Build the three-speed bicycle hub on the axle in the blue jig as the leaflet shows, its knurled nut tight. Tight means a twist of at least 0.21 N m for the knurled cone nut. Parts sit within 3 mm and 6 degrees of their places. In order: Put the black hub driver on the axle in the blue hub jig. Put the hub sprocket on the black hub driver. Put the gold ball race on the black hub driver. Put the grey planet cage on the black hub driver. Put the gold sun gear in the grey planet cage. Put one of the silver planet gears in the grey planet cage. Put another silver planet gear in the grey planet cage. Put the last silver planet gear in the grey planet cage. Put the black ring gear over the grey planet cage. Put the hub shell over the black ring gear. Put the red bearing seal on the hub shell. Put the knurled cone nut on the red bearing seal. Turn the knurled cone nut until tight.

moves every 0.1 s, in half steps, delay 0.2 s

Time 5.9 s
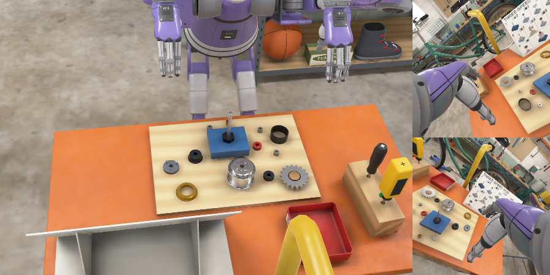C548 R487700497500600500510500400096t515488623i521606624m504606625r487607622e427661570 L582699493500600500490500600096t515512623i521394624m504394625r487393622e638686552

hold
R498500501
R494498500500502500500
R483494500497504499500
R470490500497506497500e488510519
R458488500497508497500e484512527
R448486501496510495500e479518531
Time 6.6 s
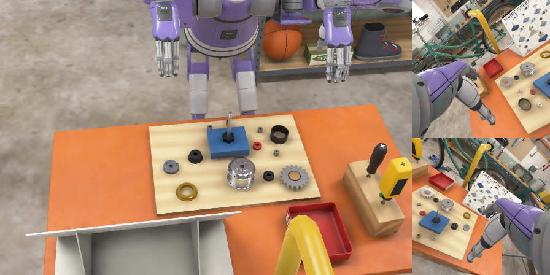C548 R485699497500600499509499400096t515488623i521606624m504606625r487607622e426662571 L583699493500600500490500600096t515512623i521394624m504394625r487393622e638686552

R440486504495512493500e474524534
R432486506495514493500e473530537
R427488508497514491500e471536538
R425494509496514489500e469544538
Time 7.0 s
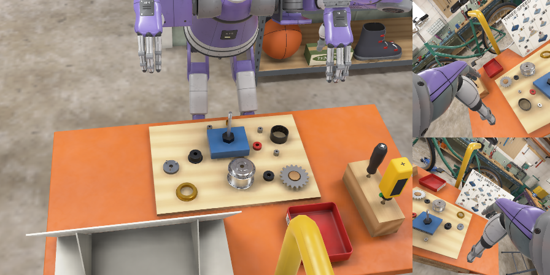C548 R475697497505600496501496400096t515488623i521606624m504606625r487607622e421666577 L582699493500600500490500600096t515512623i521394624m504394625r487393622e638686552

R424500512496512489500e468550535
R426508513497510486500e468558530
R434514510499506485500e470560523
R441520508501504485500e473562514
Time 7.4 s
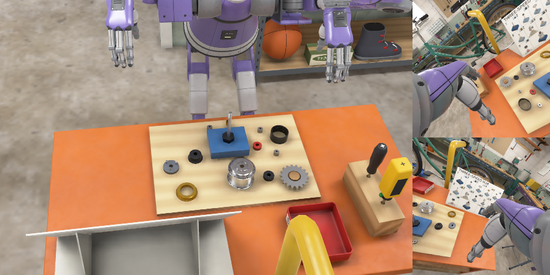C548 R459695499512599492491493401096t515488623i521606624m504606625r487607622e414675585 L582699493500600500490500600096t515512623i521394624m504394625r487393622e638686552

R449526505501500485500
R463530502502498487500
R476532498502494487500e482562485
R489534491502490489500e484564472
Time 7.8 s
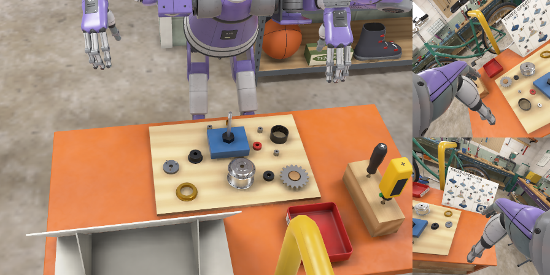C548 R447699501524597491488494401096t515488623i521606624m504606625r487607622e407690588 L582699493500600500490500600096t515512623i521394624m504394625r487393622e638686552

R499534485503486490500e488558464
R509530482504484494500e492548458
R519524483503482497500e496540451
R525518481502480499500e498532452
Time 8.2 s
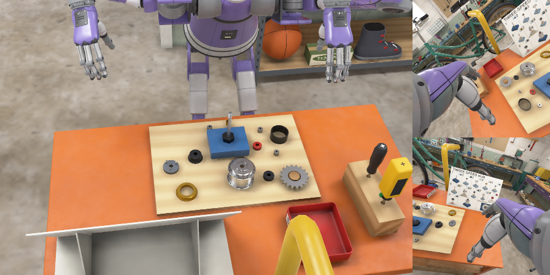C548 R444706499534594495494496400096t515488623i521606624m504606625r487607622e404703584 L582699493500600500490500600096t515512623i521394624m504394625r487393622e638686552

R529514479501480502500e501520453
R530510481501482504500
R530506483502484506500
R530504483500484506500e509506459
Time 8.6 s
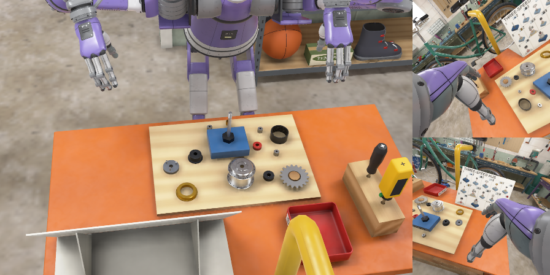C548 R449710495535594501508498400096t515488623i521606624m504606625r487607622e404709574 L582699493500600500490500600096t515512623i521394624m504394625r487393622e638686552

R527500486498484507500e506496468 Le499498503
R524498490498486507500e508494474
R521496493500490506500e508494474
R516498492500492506500e508492480
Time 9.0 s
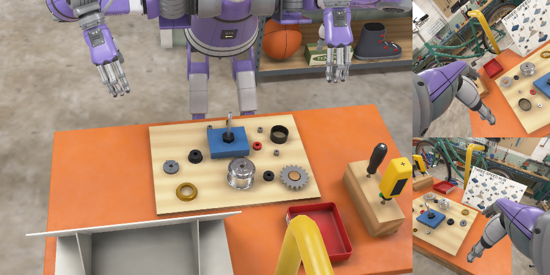C548 R455711492530595505520499402096t515488623i521606624m504606625r487607622e405710566 L582699493500600500490500600096t515512623i521394624m504394625r487393622e638686552

R511498494499494504500e504494488
R506498498e504494492
hold
R500500500500500500500
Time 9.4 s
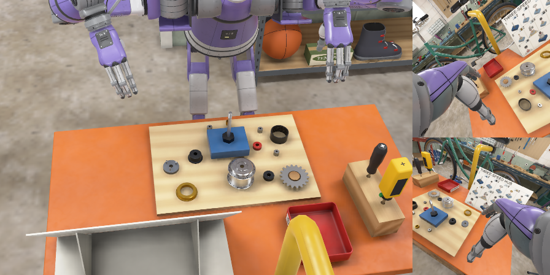C548 R458711491526596507527500404096t515488623i521606624m504606625r487607622e407709561 L582699493500600500490500600096t515512623i521394624m504394625r487393622e638686552

hold
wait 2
Ri499500500m500490500r500497501
Ri497500500m500466493r500476499
Ri495500500m501445471r501442481
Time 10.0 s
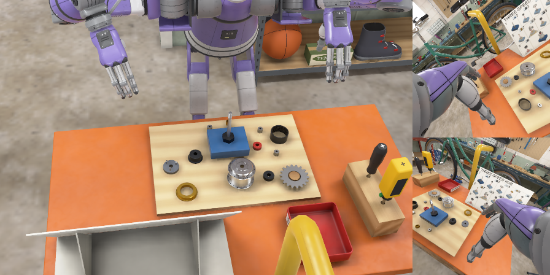C548 R458711491525597507527500404096t515488623i521606624m504606625r487607622e407709561 L582699493500600500490500600096t515512623i521394624m504394625r487393622e638686552

Ri495500500m502452457r502441455
Rm502474462r503463450
Rm501493480
Rm500498493r501499489
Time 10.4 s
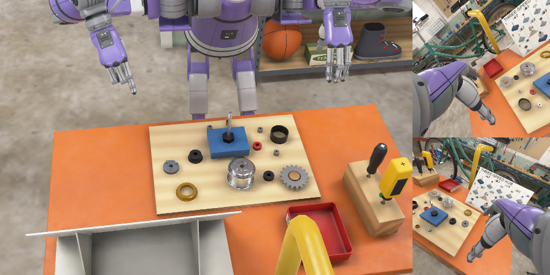C548 R458711491525597507527500404073t515488623i516605624m505547590r489543590e407709561 L582699493500600500490500600096t515512623i521394624m504394625r487393622e638686552

Rm500500495r500500495
Rr500501496
hold
hold
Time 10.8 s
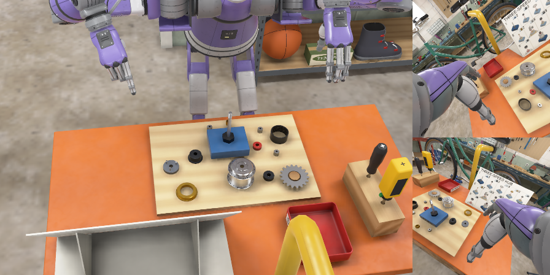C548 R458711491525597507527500404072t515488623i515605624m506544576r490540568e407709561 L582699493500600500490500600096t515512623i521394624m504394625r487393622e638686552

R508506497t500503501i500492502
R514514493t500508502i500486502
R526526485t500511501i500484501
R537538479501500497500t500512501i500488500
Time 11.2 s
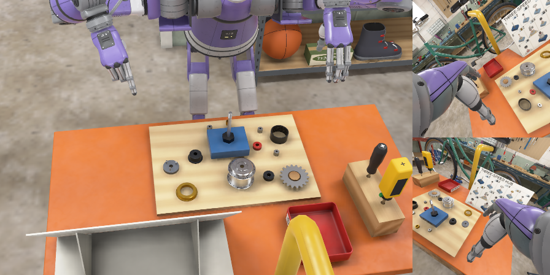C548 R459712490525596507527500404068t515489623i515601625m506544574r490540566e407709561 L582699493500600500490500600096t515512623i521394624m504394625r487393622e638686552

R551552470501500496500t500510500i500490500
R560562465501500496500t500510500i500490500
R567570462501500496500t500510500i500496500
R565570463502500493500t500509500i500496500
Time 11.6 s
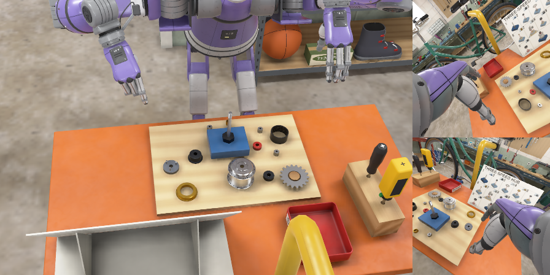C548 R468721485527596508527500404045t515503625i515584626m506544574r490540566e408710558 L582699493500600500490500600096t515512623i521394624m504394625r487393622e638686552

R566572464502500493500t500501500i500496500e515512463
R562572466499500492500t500510499i501483498m500500498r500500498e517512464
R562574470500500494500t500501500i500499500m500499500r499500500
R557578474502500493500t500503500i500504500r500500501
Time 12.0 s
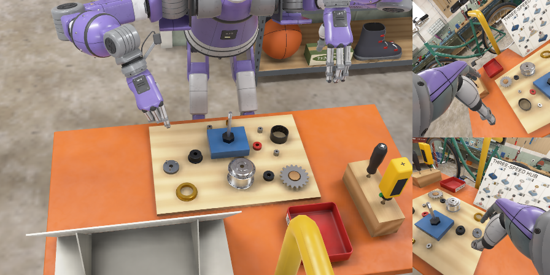C548 R483736477531595510527501404033t515512625i515577626m506544574r490540566e411713549 L582699493500600500490500600096t515512623i521394624m504394625r487393622e638686552

R547572482m500500501r500500501
R537568489499502496500
R528556495
R521546499499500498500
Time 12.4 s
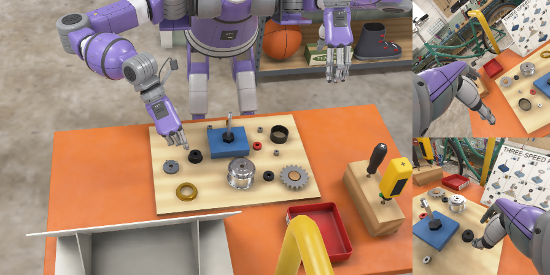C548 R494751473535593511528501404029t515516625i515577625m506543574r490540566e415718542 L582699493500600500490500600096t515512623i521394624m504394625r487393622e637686552

R511532501
R504520501
R503508501
hold
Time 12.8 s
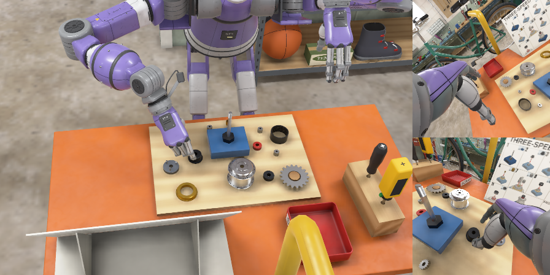C548 R498760472536593510527500404030t515516625i515578625m506543574r490540566e416721540 L582699493500600500490500600096t515512623i521394624m504394625r487393622e637686552

hold
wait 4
R502506499
R506514500
R510520503
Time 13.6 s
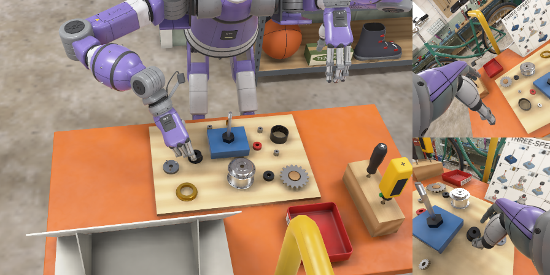C548 R498761472536593510527500404030t515516625i515578625m506543574r490540566e416722540 L582699493500600500490500600096t515512623i521394624m504394625r487393622e638686552

R512522504
R510522503
R507520502
R505518502
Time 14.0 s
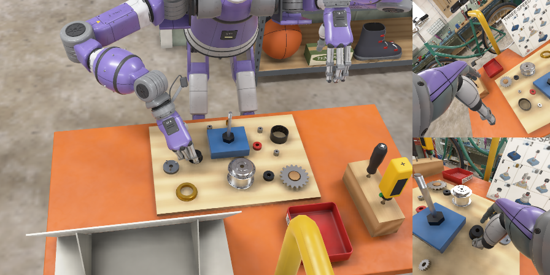C548 R500765473536593510527500404030t515516625i515578625m506543574r490540566e417723539 L582699493500600500490500600096t515512623i521394624m504394625r487393622e638686552

R504514501
hold
R500504500
hold
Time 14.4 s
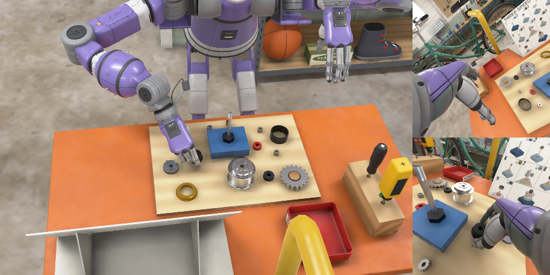C548 R501768473536593510527500404030t515515625i515578625m506543574r490540566e418725539 L582699493500600500490500600096t515512623i521394624m504394625r487393622e638686552

Rt500501499
Rt500505499i500498500
R500498500t500506500i500495500e500492500
R500492500t500505500
R499492498t500504500i500495500
Rt500504500i500495500
hold
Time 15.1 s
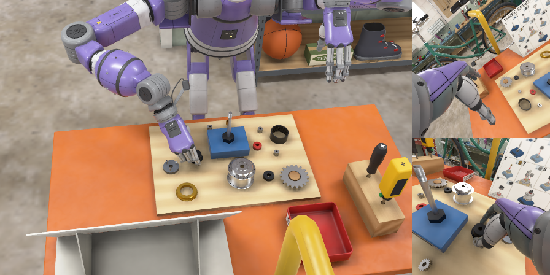C548 R501767473536593510527500404023t515520624i515574625m506543574r490540566e418723539 L582699493500600500490500600096t515512623i521394624m504394625r487393622e638686552

Rt500504500i500495500
Rt500504500i500495500
Rt500501500i499500500
Rt500503499i500496499
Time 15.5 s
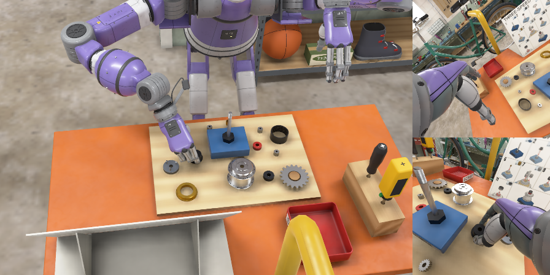C548 R501767473536593510527500404017t515524624i515569626m506543574r490540566e418723539 L582699493500600500490500600096t515512623i521394624m504394625r487393622e638686552

Rt500508498i501492498m500500497r500500497
Rt501511498i502488497
Rm500500497r500500497
R500498500t501511498i501488497m500500497r500500497
R500490500m500500497
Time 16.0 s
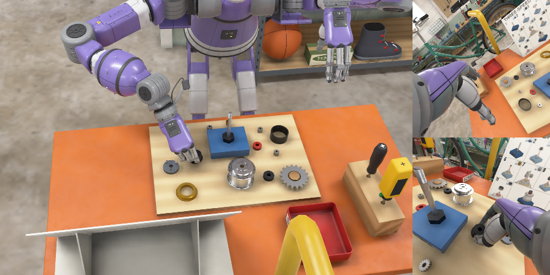C548 R501767473536593510527500404015t515525624i516568625m506544572r490540564e418723539 L582699493500600500490500600096t515512623i521394624m504394625r487393622e638686552

R501480502m500500497r500500497
R503460501m500500497r500501497
R504440501
R510422505m500500497r500501497
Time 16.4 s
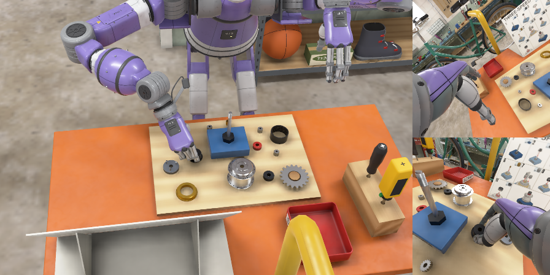C548 R501765473536593510527500404015t515525624i515567625m506544568r490540561e418723539 L582699493500600500490500600096t515512623i521394624m504394625r487393622e638686552

R518410509
R528406514m500500497r500501498e514468478
R538408519e522462471
R548414523e527462467
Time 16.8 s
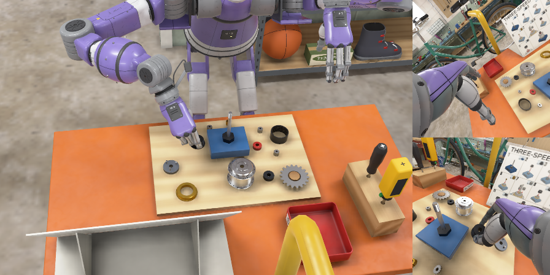C548 R503750474536593510527500404015t515525624i515567625m506544565r490542557e419718537 L582699493500600500490500600096t515512623i521394624m504394625r487393622e638686552

R556424527t500511497m500501499r500501499e534466463
R559446528e534472465
R556466527e532474470
R548490523e528486476
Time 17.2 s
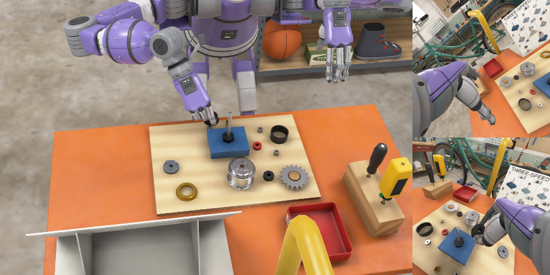C548 R513732479536593510527500404015t515525624i515567625m506544563r490543556e424711530 L582699493500600500490500600096t515512623i521394624m504394625r487393622e638686552

R536510517
R520516508
R508516504
hold
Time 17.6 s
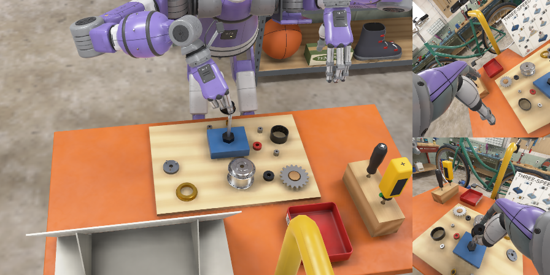C548 R523728484536593510527500404016t515525624i515567625m506545562r490543555e430708525 L582699493500600500490500600096t515512623i521394624m504394625r487393622e638686552

hold
hold
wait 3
R500502500
R502502499
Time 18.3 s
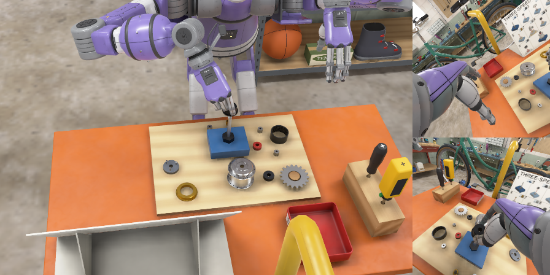C548 R524730484536593510527500404016t515525624i515567625m506545562r490543555e430709524 L582699493500600500490500600096t515512623i521394624m504394625r487393622e638686552

R502502499
R502502499
R502504499
R500508500
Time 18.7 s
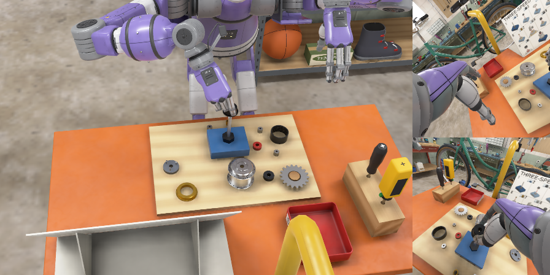C548 R524731484536593510527500404016t515525624i515567625m506545562r490543555e430709524 L582699493500600500490500600096t515512623i521394624m504394625r487393622e638686552

R500510500
R500508500
R500504500
hold
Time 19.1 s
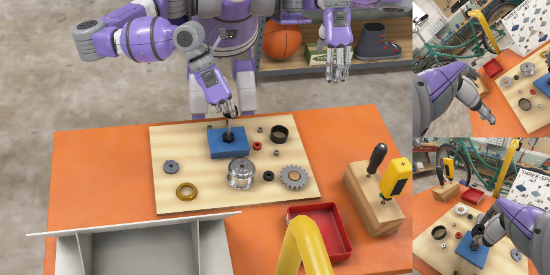C548 R524733484536593510527500404016t515525624i515567625m506545562r490543555e430710524 L582699493500600500490500600096t515512623i521394624m504394625r487393622e638686552

hold
R500508500
R500518500
R500526500
